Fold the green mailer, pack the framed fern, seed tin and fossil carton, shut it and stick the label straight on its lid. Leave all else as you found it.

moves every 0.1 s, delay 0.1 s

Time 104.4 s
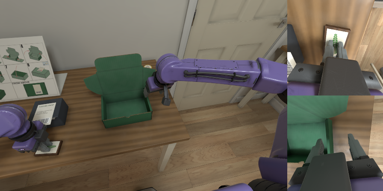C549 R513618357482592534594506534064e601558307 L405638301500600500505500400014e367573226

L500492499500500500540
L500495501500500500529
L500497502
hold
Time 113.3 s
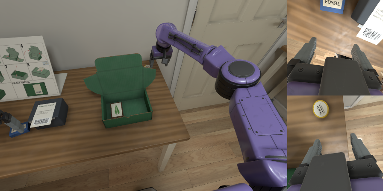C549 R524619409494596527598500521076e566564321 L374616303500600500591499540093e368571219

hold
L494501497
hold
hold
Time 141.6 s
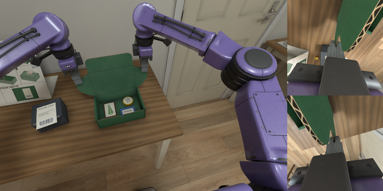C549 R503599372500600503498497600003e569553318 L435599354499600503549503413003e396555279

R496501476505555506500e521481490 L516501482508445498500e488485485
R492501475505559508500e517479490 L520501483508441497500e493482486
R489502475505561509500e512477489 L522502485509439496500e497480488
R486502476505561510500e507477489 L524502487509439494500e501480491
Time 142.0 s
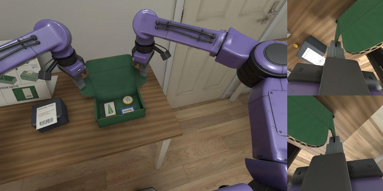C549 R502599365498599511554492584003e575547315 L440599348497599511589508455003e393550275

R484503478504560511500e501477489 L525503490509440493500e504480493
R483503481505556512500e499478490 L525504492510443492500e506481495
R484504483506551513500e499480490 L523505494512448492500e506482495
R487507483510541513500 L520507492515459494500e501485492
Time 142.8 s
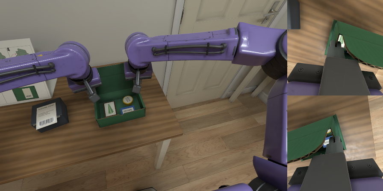C549 R496604354491592538599505513003e579536308 L452604342488592538592495539004e393541269

R507521482528495505500e518498493 L503521480527506510500
R507521485526493503500 L502521483524507511500
R506518488522492502500 L501519486520508510500e496506500
R504512492515494501500 L500513491513505508500e498507503
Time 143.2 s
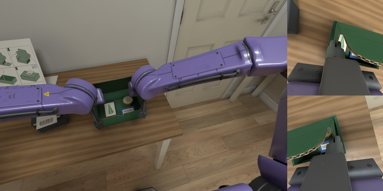C549 R498610349484577562598504521003e584536306 L452610336483577562595496532003e391541267

R502507495 L500508495507503504500e499505502
hold
hold
hold
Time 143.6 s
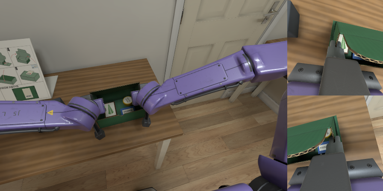C549 R498612348482572567597503524002e584536306 L452612335482572567596497529003e390542267

hold
R500500500500500500514
hold
hold
R500500500
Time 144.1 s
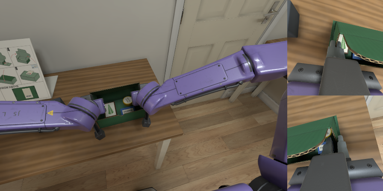C549 R498612348482572567597503524016e584536306 L452612335482572567596497529003e390542267

R500499499
R501493495
R503487489
R504480484
R506476482500498498505
R509478488501492492500
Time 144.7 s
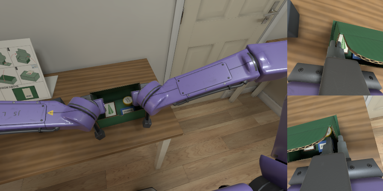C549 R499608345481572567597503524016e586533303 L452612335482572567596497529003e390542267

R512482496501483484511
R515487503503474476500e520502491
R516491507503467470508e521506493 L500500500
R515492508505463466500e518507495
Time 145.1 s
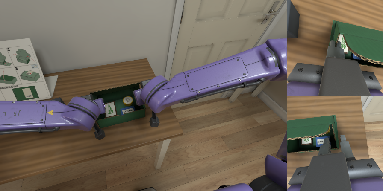C549 R503603343482574565590487540037e592533300 L452612335482572567596498529003e390542267

R513492509506460464510e514506496
R508491510508459464500e509504498
R504490512509458465509e505503499
R500489514509458465500e502503501
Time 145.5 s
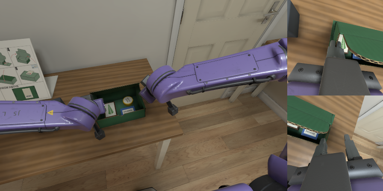C549 R506600346483576562556456570056e595534299 L452612335482572567596498529003e390542267

R497488514510458466500e498502502
R487490509510460467500e488498506
R474492503509463470495e475493510
R454495493506474478500e455486514
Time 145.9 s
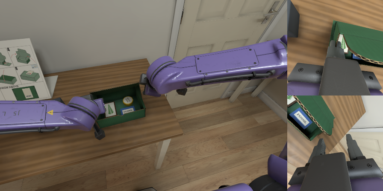C549 R505597349483577562504438578056e593534300 L452612335482572567596498529003e390542267

R439497486504484487473e440483514
R439499484e439484511
R449500485501497499489e450489507
R467500490500499500500
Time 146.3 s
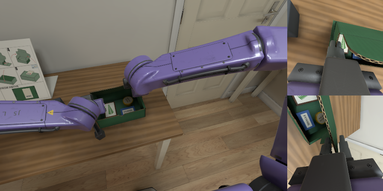C549 R489596346484577562480436574013e576529304 L452612335482572567596498529003e391542267

hold
R493500498
hold
hold
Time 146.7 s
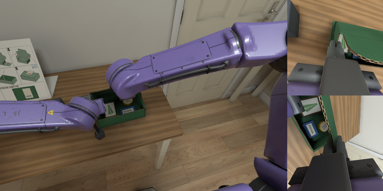C549 R482596344483577562480436574012e571529305 L452612335481572567596498529003e390542267

hold
hold
L500500500500500500513
hold
hold
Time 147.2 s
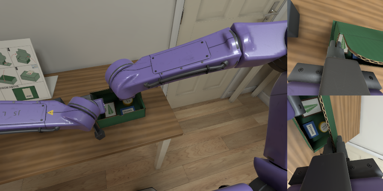C549 R482596344483577562480436574013e571529305 L452612335481572567596498529016e390542267

hold
L501497497
L503491492
L504483486
L504476482499501500500
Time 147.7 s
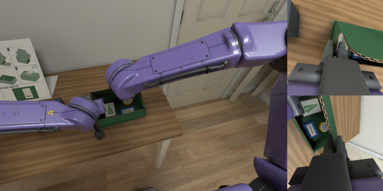C549 R482596344483577562480436574013e571529305 L453611334482572567596498529016e390541266

L493474484495506502500
L475478491488514504500e470510464
R500500499503500501500 L459484500481523507504e461524458
R499500499508500502500 L449489509475532509500e463531461
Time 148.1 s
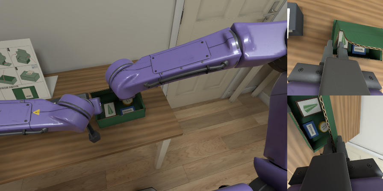C549 R482596345483576562480436574013e571529305 L449604330484576563598502522016e383542257

R499501500518500505500 L452494520474540510510e476528477
R500502501530501508500 L465499532476546510500e490522499
R501503501540501511500e472493498 L478505543479550508507
R501503501546500513500 L488511552481552506500
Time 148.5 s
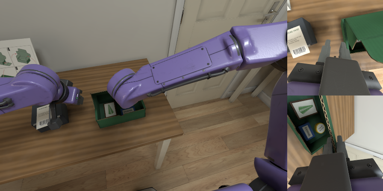C549 R483596345481562576484422560013e568526304 L436602336498589545597512480033e378549254

R499502499544499513500 L494517558484553504503
R497501499537498512500e454510506 L499522562486554502500e532521559
R497500498 L513525562489552500500e543525564
R498500498508498503500 L532527561492548498500e556529568
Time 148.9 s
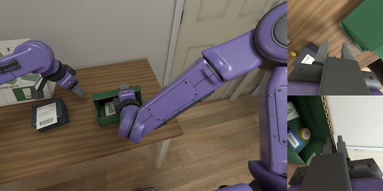C549 R483597345476522594494402521014e555528305 L434606353513596524572508431036e387554270

R501500498492499498505 L552528556495542497500e567529566
R502501497476500493500 L566529550497534497500e576529560
R503505493464500490521 L571531541499525498500e576527548
R503512488456500488500e541497497 L568534530500515499500e569525536
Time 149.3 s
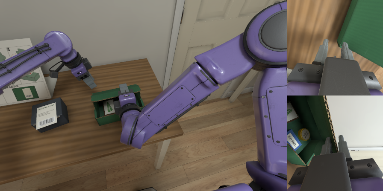C549 R483598344476530592492405529033e561526303 L448615370524597509536500407036e408563289

R503518483452499487523e535506502 L558535519
R503522480449499487500e526513508 L544534508501503500500
R503521479448499487521e516518512 L530528499
R503518478448499487500e506521515 L519520491
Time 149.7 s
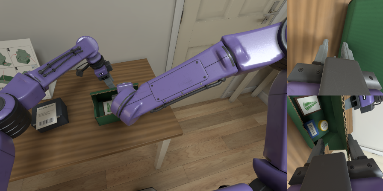C549 R484603340484573566481432571074e569528305 L465625376525597506527499404036e421569294

R503513480449499487508e496523517 L512512488
R502508482452499488500e488524518
R501508489454499488504
R501504492457499489500
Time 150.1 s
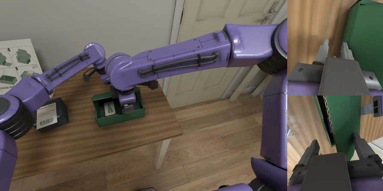C549 R485606335495598521475478594093e568535310 L468629374525597507527500404036e419569294

R501499493462499490500
R501498494468499492500
R500501498479499494500
R499506504492500497500
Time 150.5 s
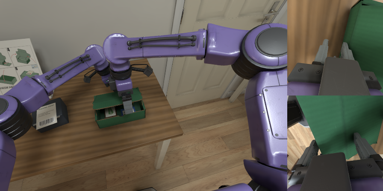C549 R485606333504598482474518595093e560540313 L469629373525597507527500404036e419569294

R498511508505500501500
R499514509516500504500e512500500
R499515508523500506500e520495497
R499514506528500507500e522492495
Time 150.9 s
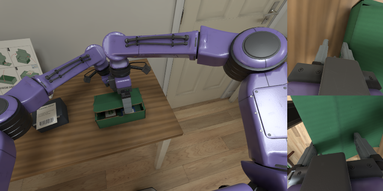C549 R485609335504599486474515595094e561540313 L469629373525597507527500404035e419570294

R499514508530500508500
R498514511530500508500
R497513514527500508500
R495513518523500507500
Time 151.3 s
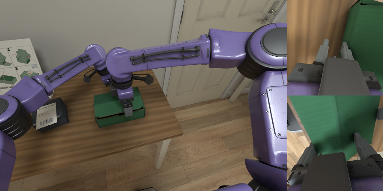C549 R484613337496599515474484595094e566537311 L468629374525597508527501404034e419569294

R494513522517500505500
R493515526509500502500
R493515527501500500500e490515509
R493514526494500498500e488521512
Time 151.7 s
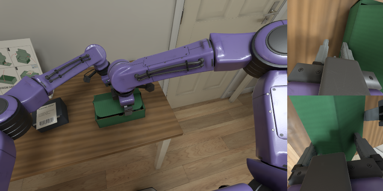C549 R483617343491595531475468591094e565538312 L468629373525597508527501404035e419569294

R495511521492500498500
R497507513
R498503507497500499500
hold
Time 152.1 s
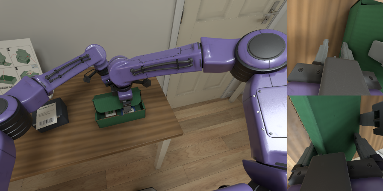C549 R481620348493597524474475593093e563543314 L469629373525597507527500404035e419569294

hold
hold
R500500500
R501494495502500501500
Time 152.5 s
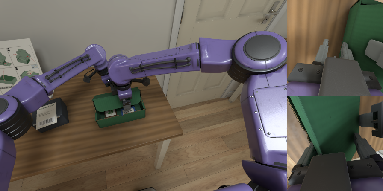C549 R481620349494597523474476594093e562543315 L469629373525597507527500404035e419569294

R504482487506500502500
R507467475507500502500
R511455463
R511455461496500499500e516473482
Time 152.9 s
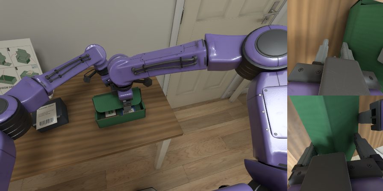C549 R483613343492596529475470592093e566537311 L469629373525597507527500404036e419569294

R509466469485500495500e506488492
R506481480473500492500e491504503
R503493491464500489500e477517512
R500501496463500490500
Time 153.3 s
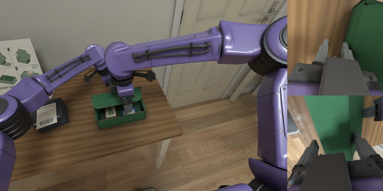C549 R485604336498600509474491596093e566535310 L469629373525597507527500404036e419569294

R499507497468500492500
R499508498478499494500
R500507498487499497500
hold
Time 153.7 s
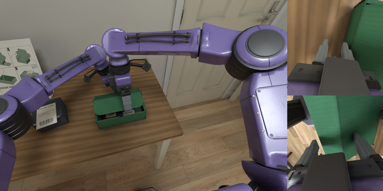C549 R485606335505598481474520594093e558540313 L469629373525597507527500404036e419569294

hold
hold
hold
R498506509496502498500
R496510518494503498500
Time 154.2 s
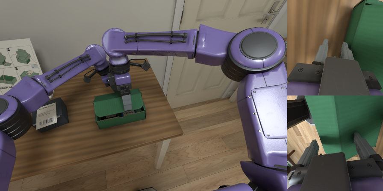C549 R485606335505598479474522594093e557541314 L469629373525597507527500404036e419569294

R494517527499503499500
R492522529507501501500
R493524526512501503500
R495524521514500503500
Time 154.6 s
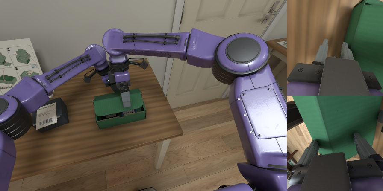C549 R483611342506597478476523594093e553545315 L469629373525597507527500404036e419569294

R497522515514500504500
R498521509515500504500e513502502
R500519504518500504500
R500518499520500505500 L499500500
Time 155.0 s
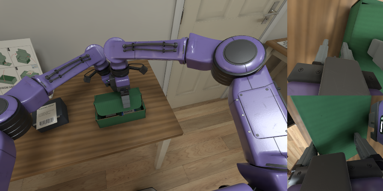C549 R482618347502600492476508597093e556546316 L469629373525597507527500404035e419569294

R501515498517500505500 L494497500
R500511497513500504500 L485493501500501500500
L471483499500502500500
L459473494500502501500
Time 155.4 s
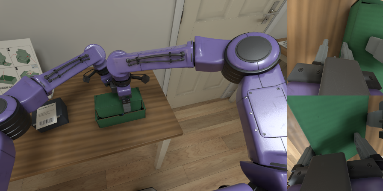C549 R482621347497599510476489596094e560543315 L466628373525597507526500403036e417569293

R500502499 L457464479502501503500
L463461462504500506500e445472467
L480467445504499506500e444472462
L497477436503499505500e451477462
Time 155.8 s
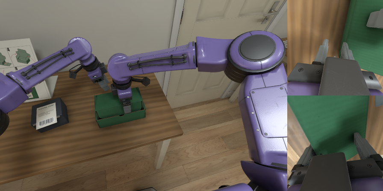C549 R482622346497599512476487596094e560543315 L455618367522597509525504403036e402561285

L509488439e464483469
R500500498500500500500 L514496450
R502495494504500501500 L512505466
R503487488508500502500 L508513480
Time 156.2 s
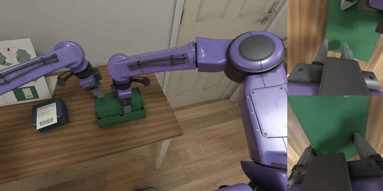C549 R482622346497599513476487596094e560543315 L456613350519597512526507404036e393557277

R504474484508500502500 L505520488
R505465483505500502493e515478487 L503523492
R509468489e516485490 L502526494
R516479497500500500469e519493494 L502527495
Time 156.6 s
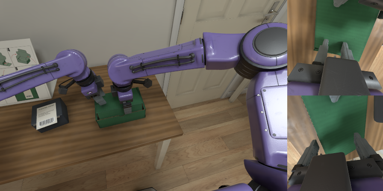C549 R483615342495598520476479595086e565536311 L457618346519598512526507404035e392558277

R529489506498501499500e527499496 L501522497
R543493512496501499477e536503496 L501515498
R553494516495500498500e543505494
R556494516495500498492e545507493
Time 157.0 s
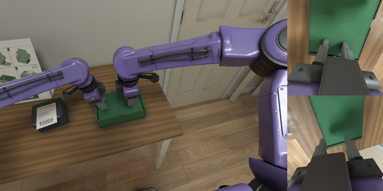C549 R492610343495598518477481595038e575536309 L458624345519598511526506404035e392560277

R547495515
R535497511497500499500
R521498506
R510499503 L500504500
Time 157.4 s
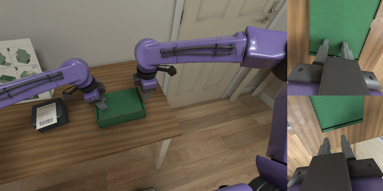C549 R506609347496599514476485596030e584538307 L457624345519598511526506404035e391560277

hold
hold
hold
R504500505500501500496 L500496500
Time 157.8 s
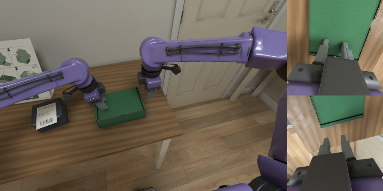C549 R508609348497599514476486596030e585538307 L458624345519598511526506404035e391560277

R510500510500501500485 L499486499501500501497
R522500521500503500500 L489472496505499501500e489489486
R532500530500504500492 L476460492511497503500e478486472
R540500537500505500500 L455462485520493506500e462490451
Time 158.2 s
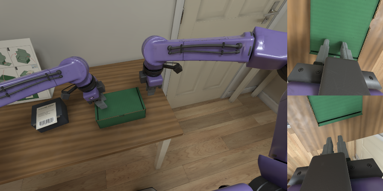C549 R511609351497599514478486596005e588539306 L456620344518597513526508404032e389558273

R542500539500505500495 L438470480528490510500e454496434
R536499534500505500500 L426483478532487519500e457503432
R527500525 L423493479532485527497e467509442
R516500515 L429500483529484534500
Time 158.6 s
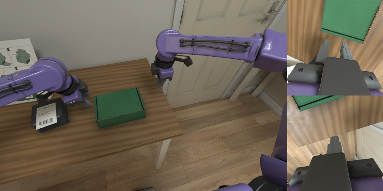C549 R523608362497599513483486598000e592542306 L438611339504591541533537413032e376557255

L439503488525483537500
L454503492519485532500
L468502496514488525500
L481501498509493516500
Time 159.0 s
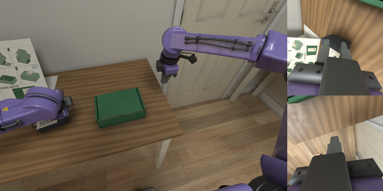C549 R526609365497599513484486598000e593543306 L420612335467573560527568432029e374559250

hold
hold
hold
hold
